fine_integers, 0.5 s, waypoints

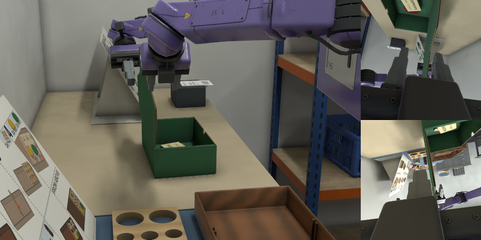R 634 -241 179, -16 83 -53, -98 -17 3, 0. L 544 90 243, 5 -74 -67, 100 7 0, 40. Base. Camera 546 1136 484, -4 -95 -30, -100 4 0
63391,-24093,17852,-17667,15086,9996,0,54413,8995,24350,16547,17849,-7362,3991,0,0,0

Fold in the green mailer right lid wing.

63439,-24189,17791,-17659,15083,10005,95,57324,2644,20753,15334,18319,-7550,3991,5,1,-2
